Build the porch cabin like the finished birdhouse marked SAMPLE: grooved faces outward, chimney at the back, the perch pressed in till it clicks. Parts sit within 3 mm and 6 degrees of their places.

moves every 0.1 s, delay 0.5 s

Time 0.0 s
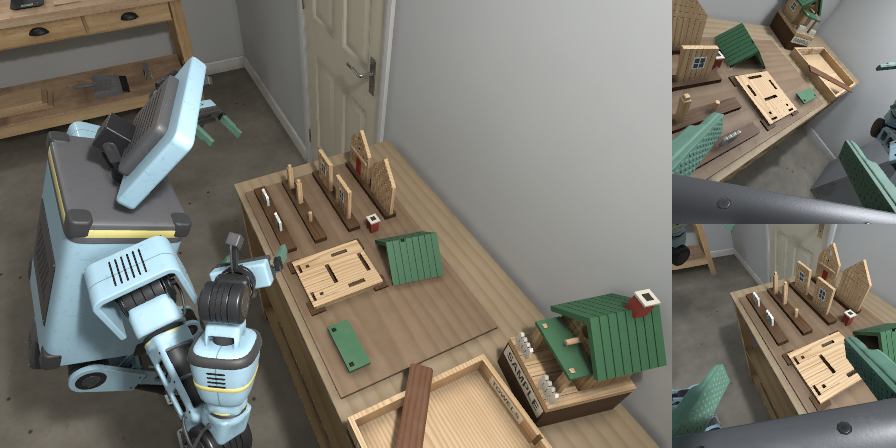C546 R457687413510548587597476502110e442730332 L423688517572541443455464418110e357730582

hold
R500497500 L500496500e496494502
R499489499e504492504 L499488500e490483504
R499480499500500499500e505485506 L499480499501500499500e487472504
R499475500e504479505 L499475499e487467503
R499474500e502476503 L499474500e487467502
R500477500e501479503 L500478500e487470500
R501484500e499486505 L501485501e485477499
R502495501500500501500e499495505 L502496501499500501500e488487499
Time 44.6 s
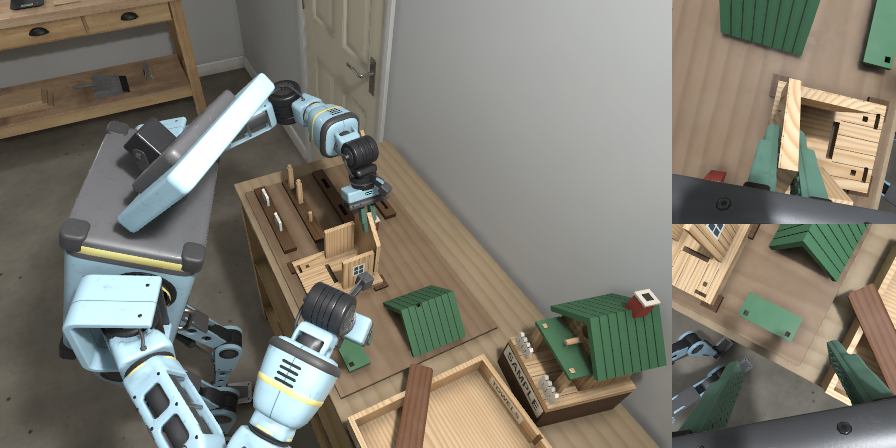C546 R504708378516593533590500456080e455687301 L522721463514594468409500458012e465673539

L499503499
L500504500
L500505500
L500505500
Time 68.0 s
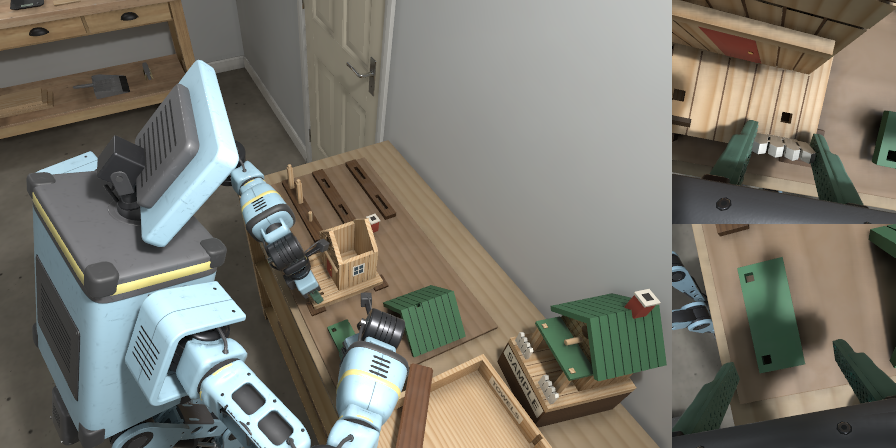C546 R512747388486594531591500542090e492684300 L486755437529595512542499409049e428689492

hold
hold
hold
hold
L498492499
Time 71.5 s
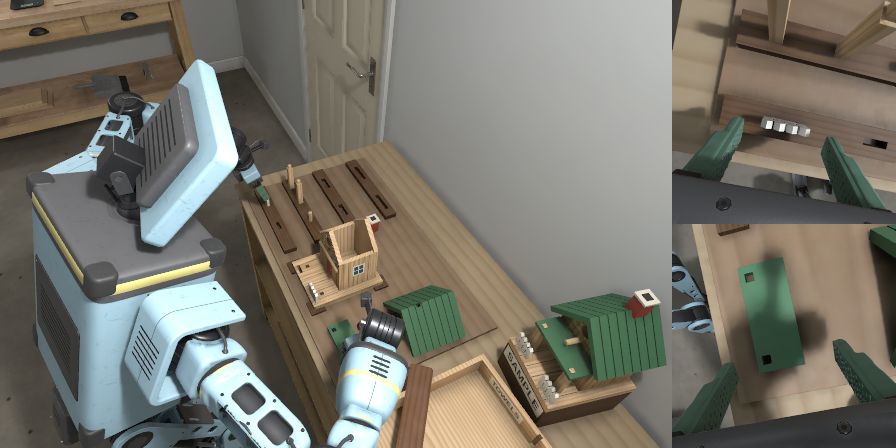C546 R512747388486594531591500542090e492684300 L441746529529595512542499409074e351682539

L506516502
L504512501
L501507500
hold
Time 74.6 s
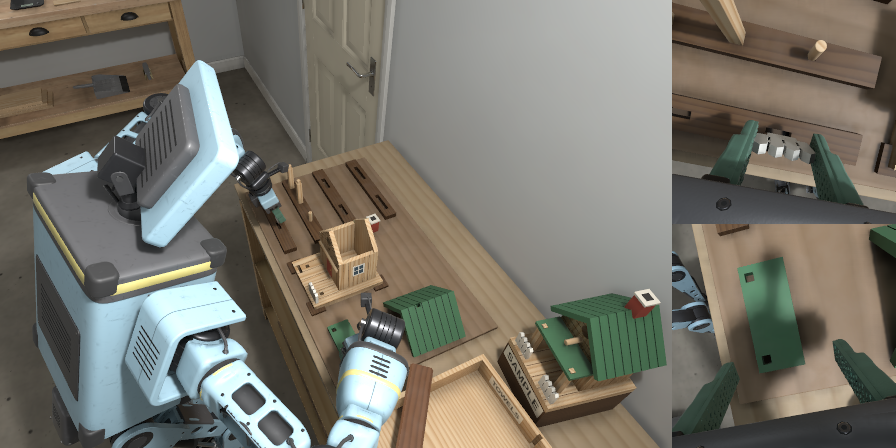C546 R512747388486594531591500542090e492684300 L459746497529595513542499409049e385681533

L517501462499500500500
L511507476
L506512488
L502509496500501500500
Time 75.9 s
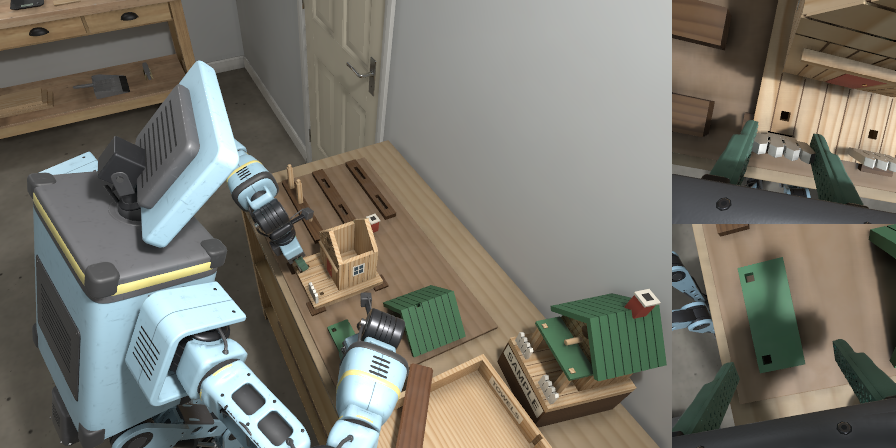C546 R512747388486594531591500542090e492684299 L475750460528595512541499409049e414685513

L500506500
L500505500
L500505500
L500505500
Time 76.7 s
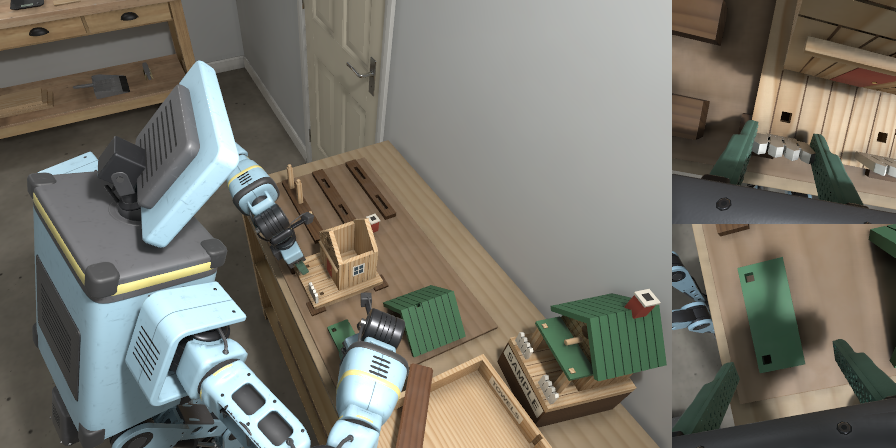C546 R512747388486594531591500542090e492684299 L475755460528595513541500409049e415688513

L500501500500500500515
hold
hold
hold
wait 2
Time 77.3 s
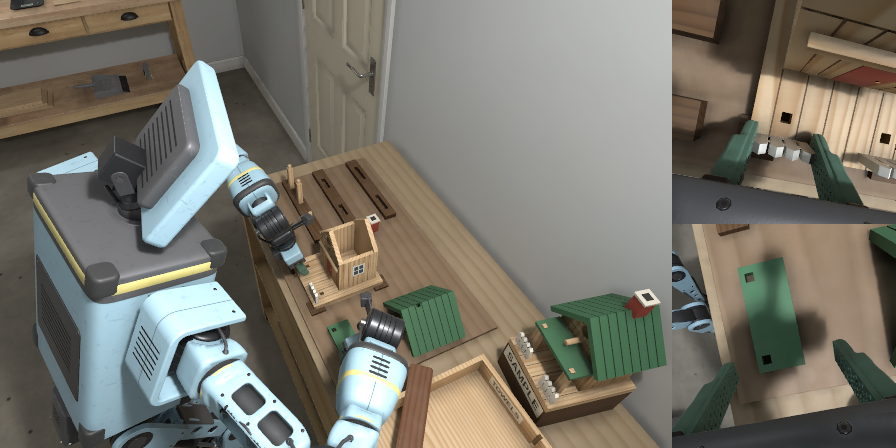C546 R512747388486594531591500542090e492684299 L475755460528595512541500409049e415688513

L497492499
L495482498
L492471500e496480504
L491463504
L492461519500499499500
L495464534500499499494
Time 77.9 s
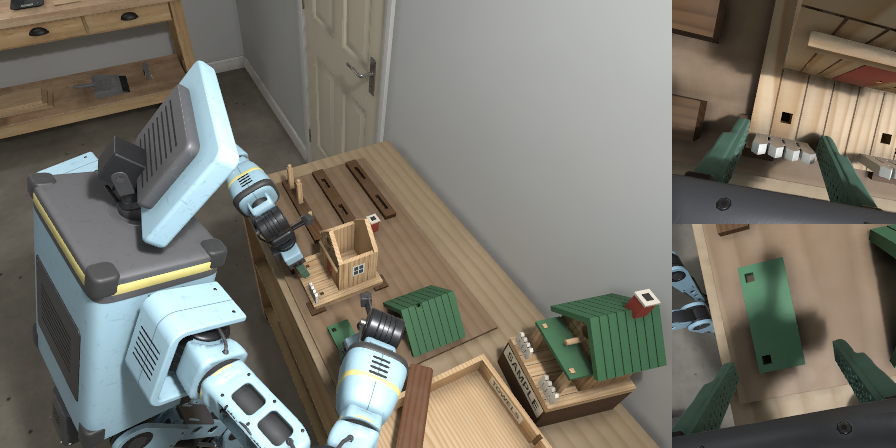C546 R512747388486594531591500542090e492684299 L475756460528595513541500409064e415688513

L497468544
L498471547501500500492
L498481550
L497490553500500499496
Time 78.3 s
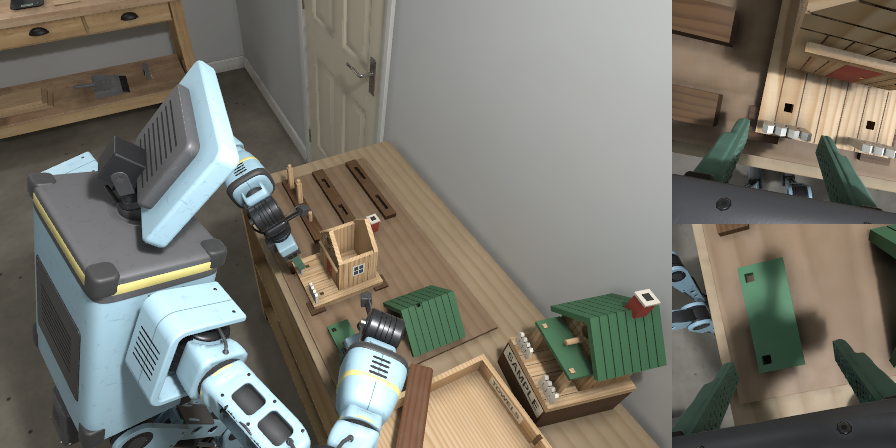C546 R512747388486594531591500542090e492684299 L471742461529595513541500409064e410679517

L497497556500500499500e467500517
L497500556501500499495
L497504555
L497508554
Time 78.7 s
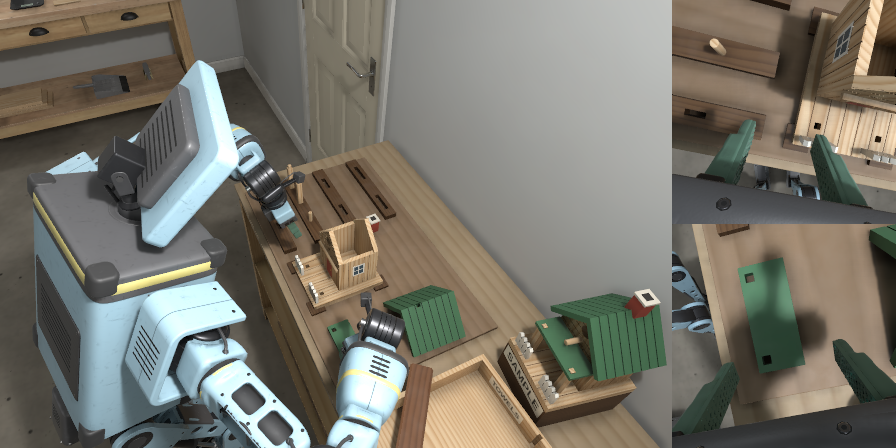C546 R512747388486594531591500542090e492684299 L470729480530595513542500409054e397674526

L497509550
L498510543500500499500
L498508533
L499506522
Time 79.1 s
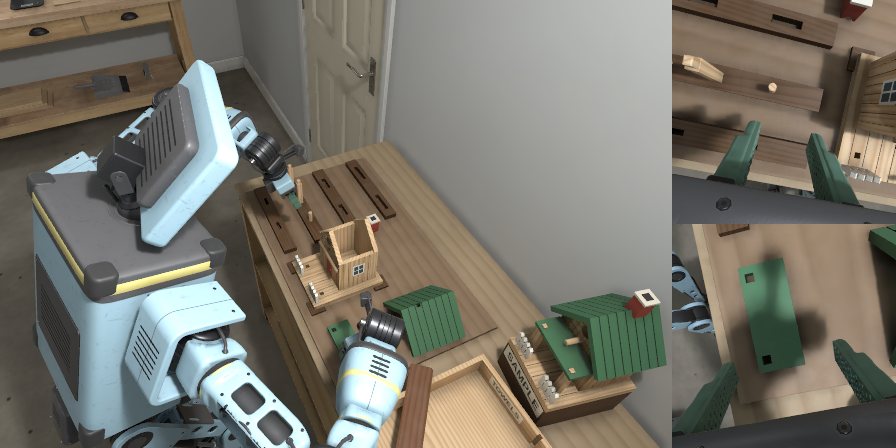C546 R512747388486594531591500542090e492684300 L469727503531594514542499409045e384675533

L500502511
hold
hold
hold
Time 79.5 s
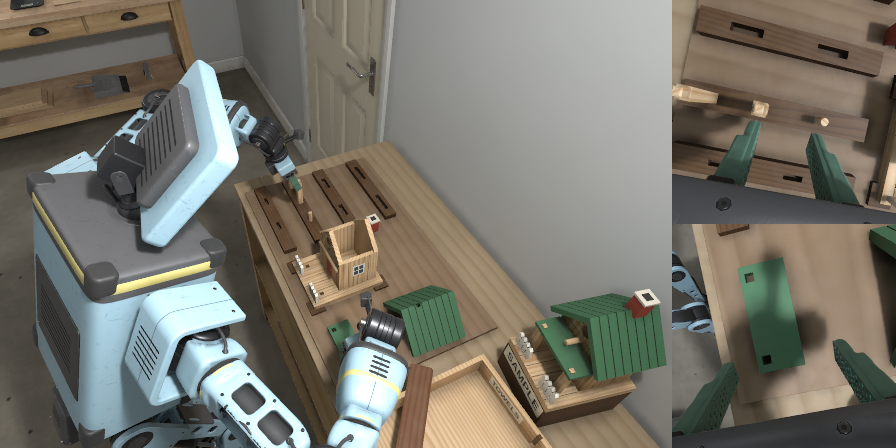C546 R512747388486594531591500542090e492684300 L468731524532594513542499409045e377679536

L502506500
L505514501501500500493
L507520502
L507522503500500500491
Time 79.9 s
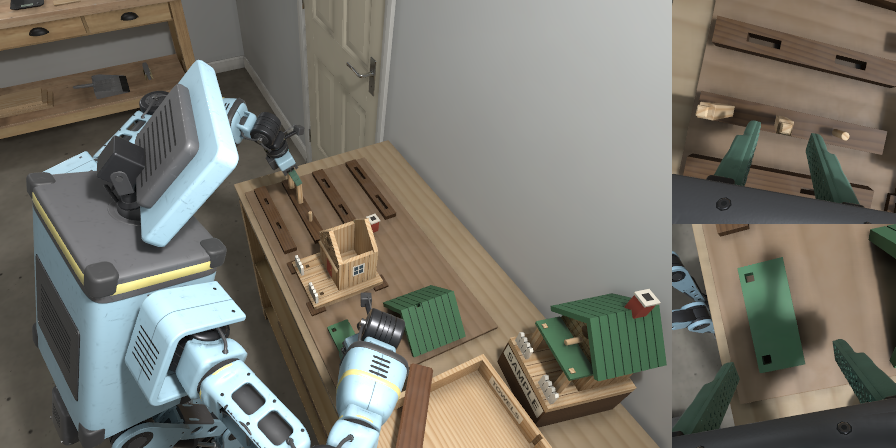C546 R512747388486594531591500542090e492684300 L468732528532594514542499409045e376680536

L506520503e507506498
L504515502
L503506501
hold
hold
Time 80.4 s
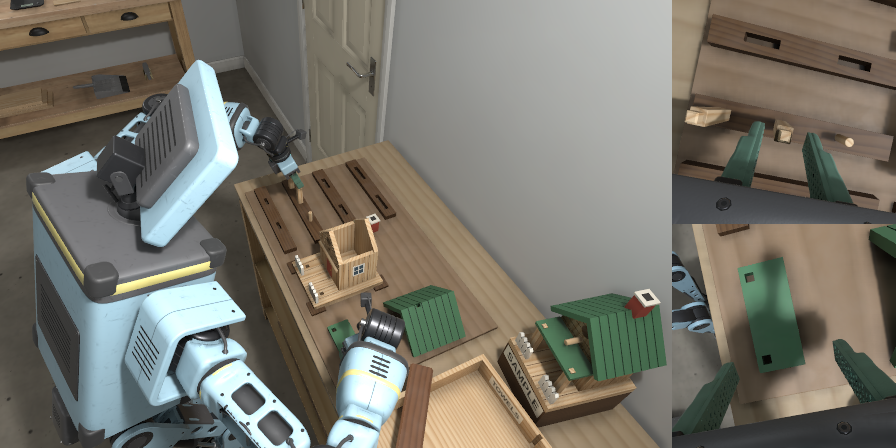C546 R512747388486594531591500542090e492684300 L471738529532594514542500409031e379683535

L500500500500500500470
hold
hold
hold
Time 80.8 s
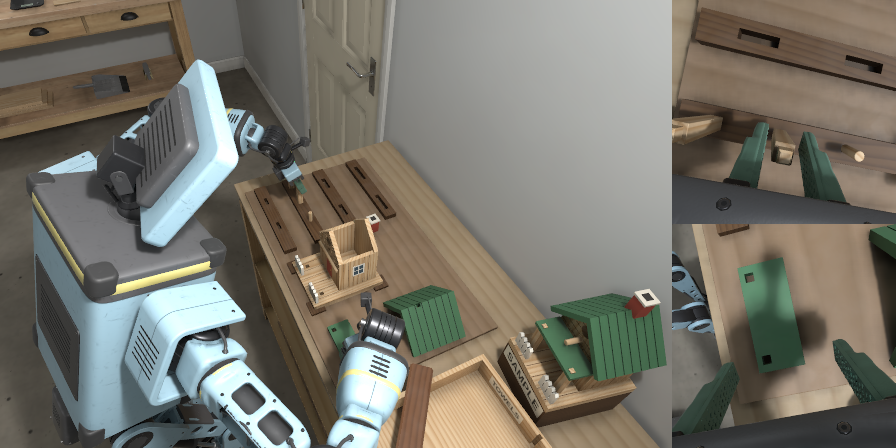C546 R512747388486594531591500542090e492684300 L472743529532594514542499409031e380684535

hold
hold
L500492500
L500483499
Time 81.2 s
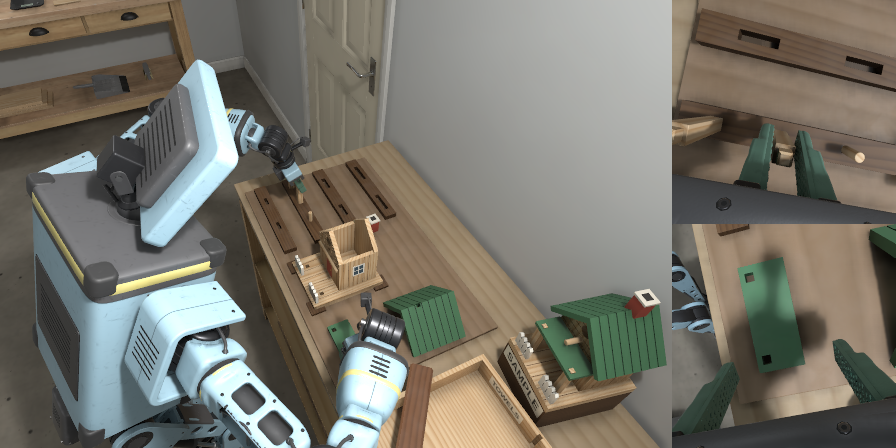C546 R512747388486594531591500542090e492684300 L472743529532594514542499409016e380684535

L501471497
L502462494
L504454488
L505451481
L506452473
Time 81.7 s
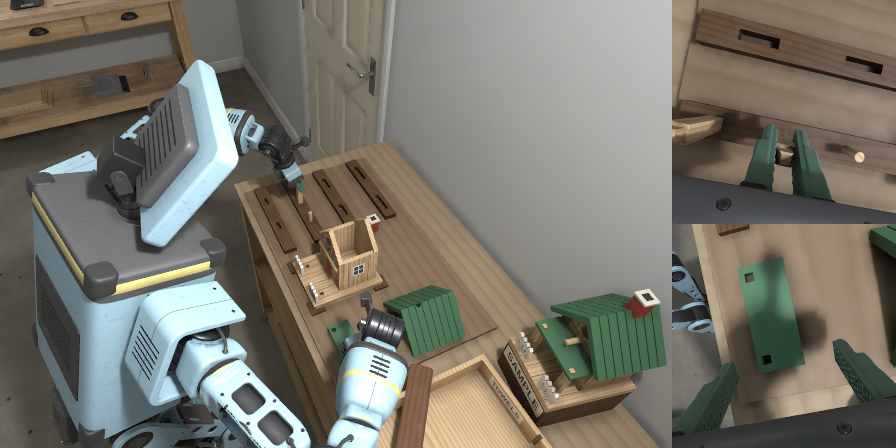C546 R512747388486594531591500542090e492684300 L472741529532594514542499409015e380683535

L508457466e515474490
L510469458e521477487
L512481451e525483485
L513492447
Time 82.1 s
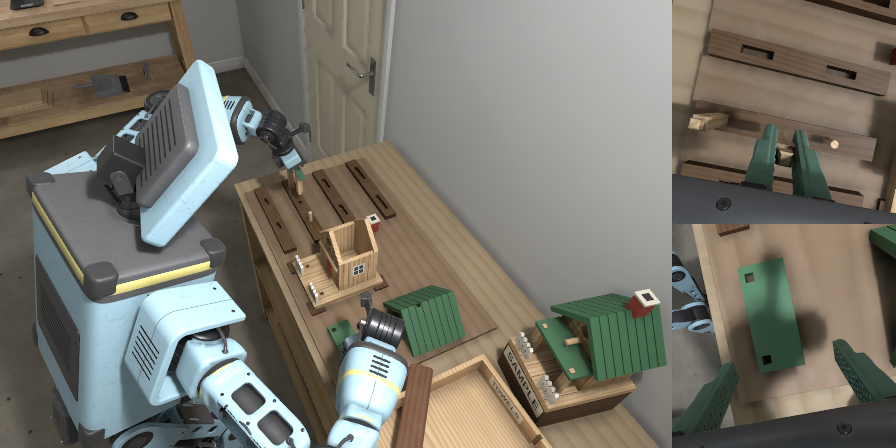C546 R512747388486594531591500542090e492684300 L473727527532594514542499409015e381677534

L513497446
L513500445
L513500445
L513500444
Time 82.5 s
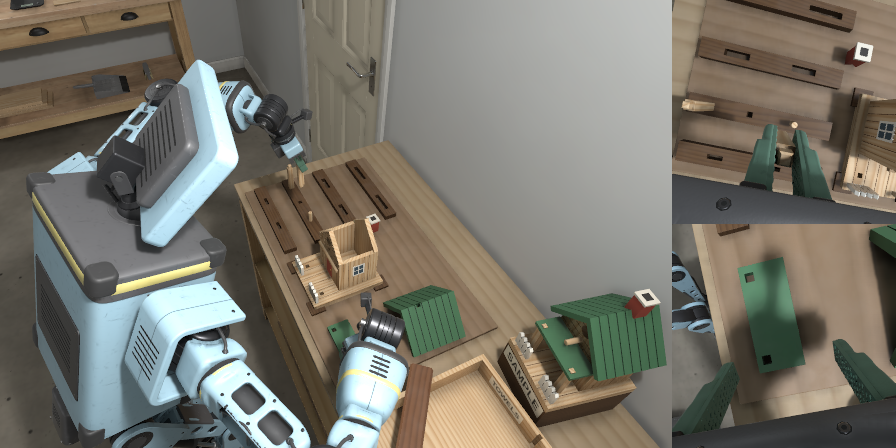C546 R512747388486594531591500542090e492684300 L476708509532594514542499409015e390665528

L513500445
L513502445
L512506446e529495466
L511517450
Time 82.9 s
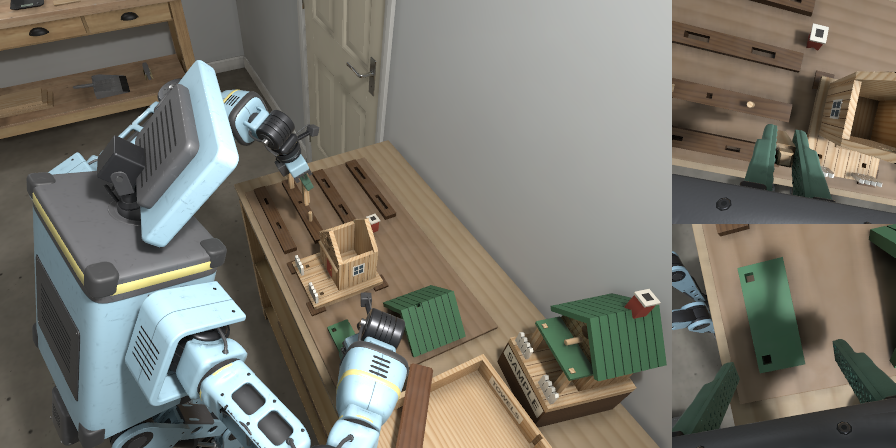C546 R512747388486594531591500542090e492684300 L482707486532594514542499409015e403662519

L510529456
L508541466
L506546474
L503545481
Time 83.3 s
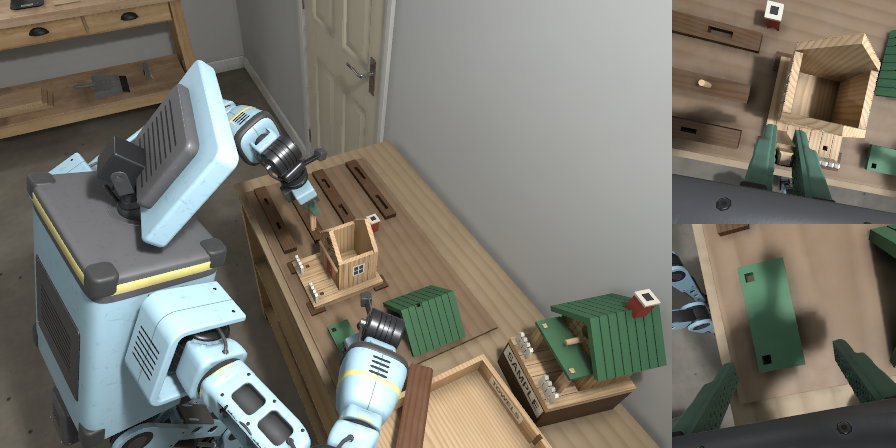C546 R512747388486594531591500542090e492684300 L487708462531594514542500409015e416660505

L502539485
L502530491
L501521496
L500510500
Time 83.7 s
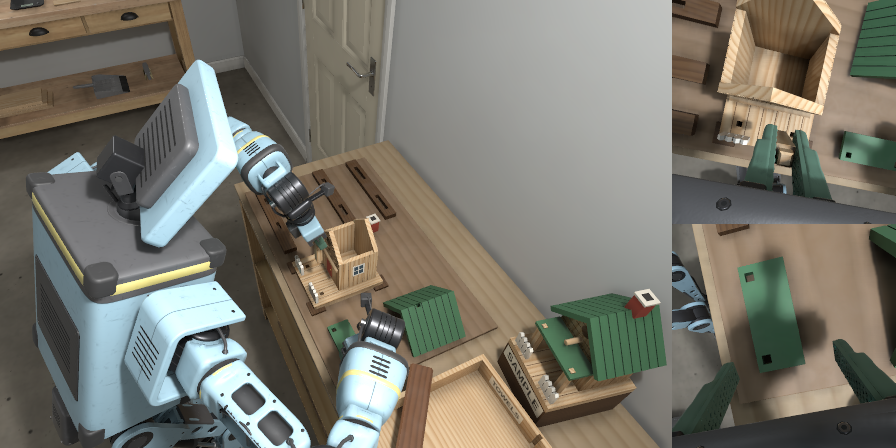C546 R512747388486594531591500542090e492684300 L491722445531594514542500409015e425668494

hold
L500500500
hold
hold
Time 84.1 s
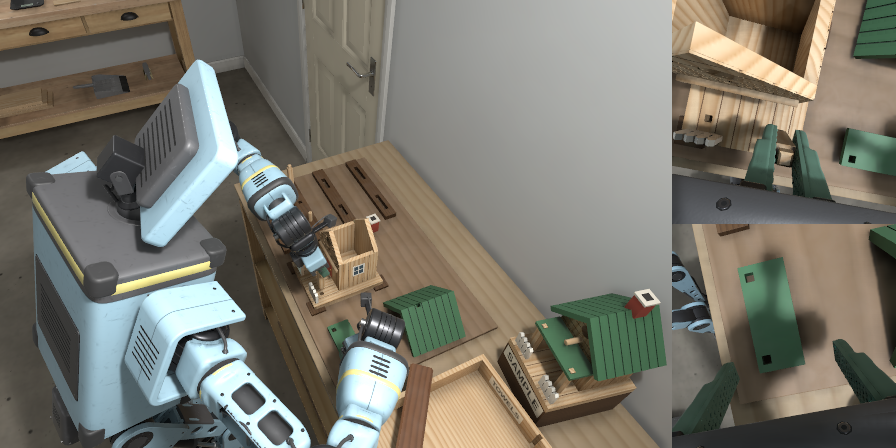C546 R512747388486594531591500542090e492684300 L492737439531594514542500409015e428675491

L500502500
L500504499
L500505499
L500505499
L500505500
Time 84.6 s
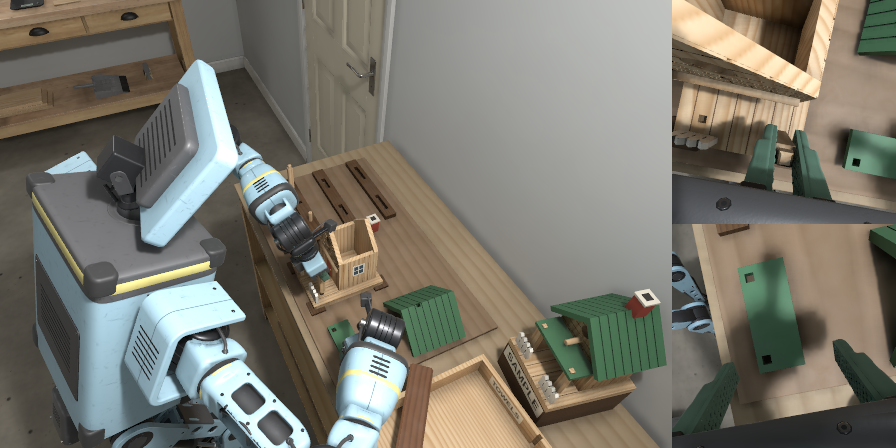C546 R512747388486594531591500542090e492684300 L492739439531594514542499409015e429675491

L500505500
L500505500
L500505500
L499505500
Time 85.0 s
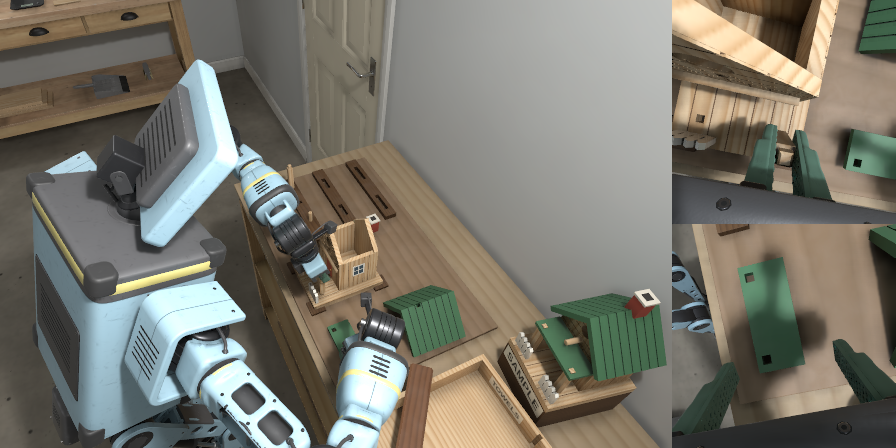C546 R512747388486594531591500542090e492684300 L492740439531594514542500409015e429676491

L500504500
L500503500
hold
hold
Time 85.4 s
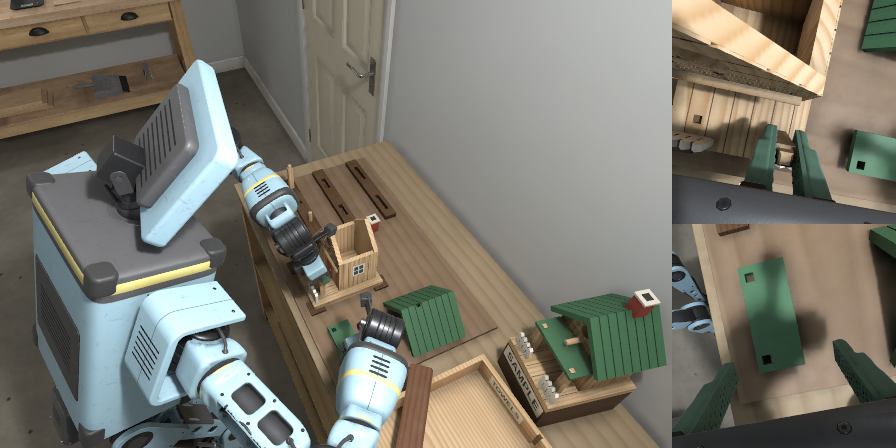C546 R512747388486594531591500542090e492684300 L492743439531594514542500409015e429678491

L500500500
hold
hold
hold
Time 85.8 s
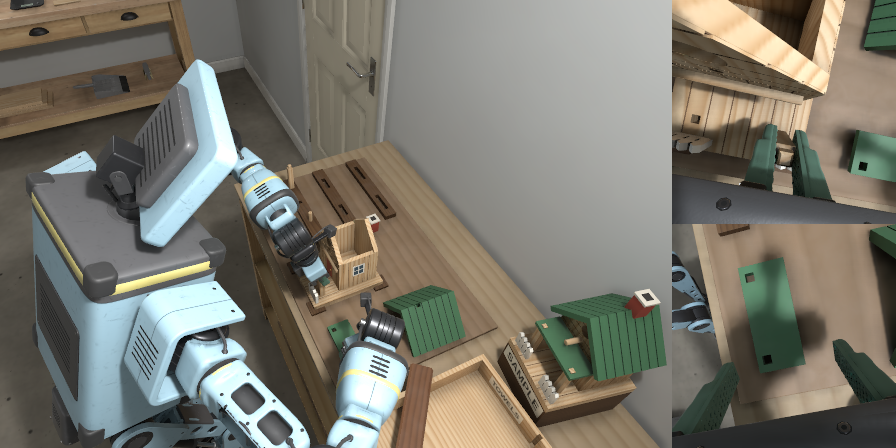C546 R512747388486594531591500542090e492684300 L492743439532594514542499409015e429678491

L500500500500500500515
hold
hold
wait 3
L497493499
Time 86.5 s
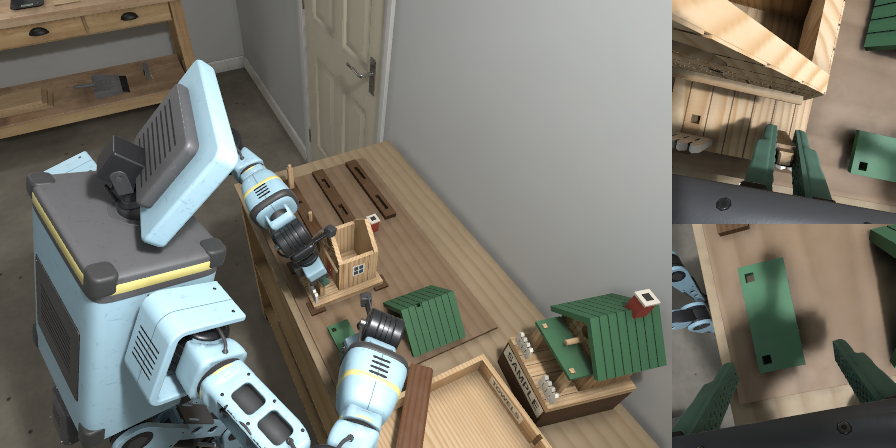C546 R512747388486594531591500542090e492684300 L492743439531594514542499409028e429678491

L494483497
L490469495
L487461497
L487464513
L489474531
